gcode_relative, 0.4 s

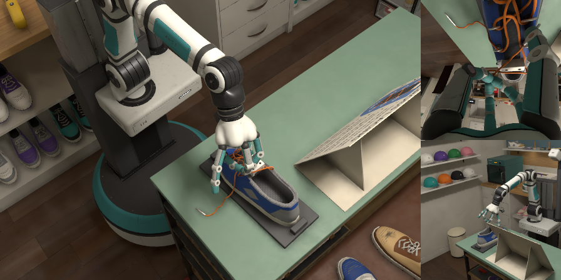R 649 -35 155, 45 -21 -87, 85 40 35, 0, tips 0 -6 135, 89 -29 145, 4 4 136, -7 5 134, -89 -29 145. Base. Camera 1087 -420 1114, -48 33 -81, 66 75 -8

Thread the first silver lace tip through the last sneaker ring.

G91 G1 X-1.9 Y-0.8 Z-3.0 A2.0 B1.0 C-1.9 S0.0
